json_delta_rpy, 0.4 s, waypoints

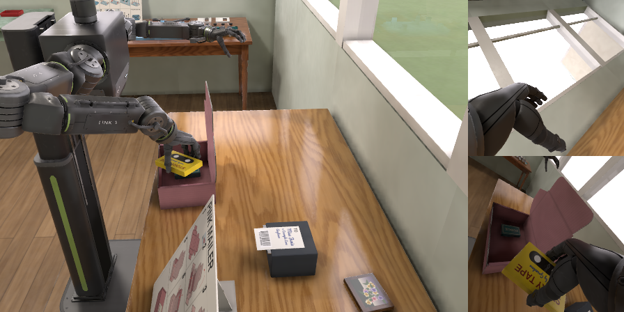R 311 -278 980, 0 0 -100, 61 79 0, 66, tips 12 -2 105, 18 79 107, 3 75 105, -11 75 102, -23 76 91. L 481 422 1061, 61 -48 -63, -58 27 -77, 73, tips 12 3 105, 18 -82 105, 3 -82 105, -10 -82 102, -23 -82 89. Base. Camera 431 -1198 1567, 2 85 -53, 100 -3 -1

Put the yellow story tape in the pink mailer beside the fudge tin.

{"right": {"position": {"x": -1.2, "y": 59.1, "z": -29.4}, "rotation": {"roll": 0.0, "pitch": 0.3, "yaw": 20.7}, "grip": 0.63, "thumb": {"thumb_x": -0.8, "thumb_y": 15.4, "thumb_z": 1.0}, "index": {"index_x": -1.0, "index_y": 0.0, "index_z": 0.0}, "middle": {"middle_x": 0.0, "middle_y": -8.9, "middle_z": -1.2}, "ring": {"ring_x": 1.0, "ring_y": -4.0, "ring_z": 0.0}, "little": {"little_x": -0.1, "little_y": 0.7, "little_z": 0.2}}, "left": {"position": {"x": -0.1, "y": 0.0, "z": 0.0}, "grip": 0.91, "thumb": {"thumb_x": 0.0, "thumb_y": 0.2, "thumb_z": -0.1}, "middle": {"middle_x": 0.0, "middle_y": 0.2, "middle_z": 0.0}, "little": {"little_x": 0.6, "little_y": 0.4, "little_z": -0.1}}, "base": {"forward": -0.1, "left": 0.1, "turn_left": 0.0}}
